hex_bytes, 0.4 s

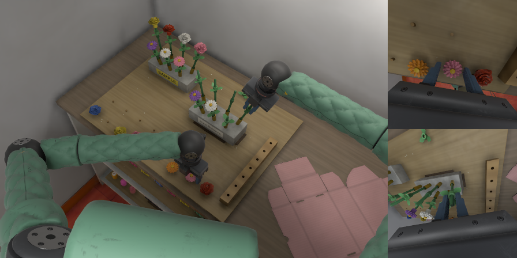R 194 1029 788, -25 96 13, 74 28 -61, 17. L -9 1178 603, 0 100 0, 78 0 -63, 54. Base. Camera 2017, 0 83 56, 100 0 0

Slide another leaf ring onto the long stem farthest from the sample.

7FA80E805800800800C197FF80A804800800800A64800800800
